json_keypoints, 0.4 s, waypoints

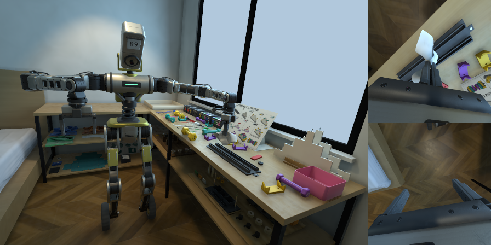R 419 -271 184, 0 0 -100, 0 100 0, 110. L 479 489 153, 0 0 -100, -62 78 0, 3. Base. Camera 1320 -169 471, -88 40 -25, 40 91 8
{"right": {"points": [418.6, -270.8, 304.3, 418.9, -335.7, 184.3, 418.9, -205.7, 184.4]}, "left": {"points": [479.1, 488.8, 272.6, 472.2, 498.0, 152.6, 486.2, 480.2, 152.6]}, "base": [0.0, 0.0, 0.000]}

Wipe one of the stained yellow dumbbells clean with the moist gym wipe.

{"right": {"points": [420.0, -270.4, 303.6, 420.0, -335.4, 183.6, 420.0, -205.4, 183.6]}, "left": {"points": [479.8, 489.2, 271.9, 471.8, 499.4, 152.0, 487.5, 479.5, 151.9]}, "base": [1.2, 0.1, 0.051]}
